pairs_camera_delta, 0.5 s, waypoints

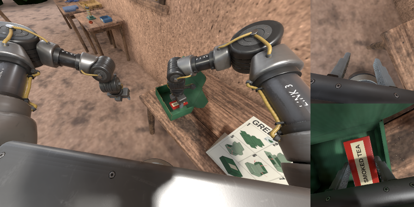R 151 -5 683, 22 48 85, 40 75 -53, 56. L -201 -35 680, 1 24 97, 100 0 -1, 54. Base. Head 8 55. Camera 649, 0 -57 -82

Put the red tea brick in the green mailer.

R: position x=+0 y=+38 z=+51 rotation rx=+0.2 ry=-0.3 rz=+0.0 grip=-3 | L: position x=+0 y=+0 z=+0 rotation rx=+0.6 ry=-0.6 rz=+0.1 | head pan=-0.2 tilt=-0.1
